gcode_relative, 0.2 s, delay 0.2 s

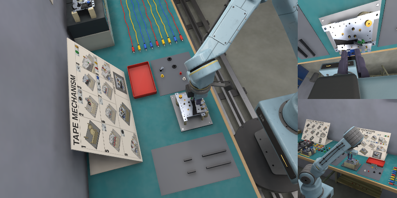R 452 -99 94, 0 1 -100, 1 -100 -1, 17. Camera 622 276 791, 0 -52 -85, -97 19 -12

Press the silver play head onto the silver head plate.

G91 G1 X19.6 Y-42.7 Z-10.2 A0.1 B-0.4 C0.0 S7.1
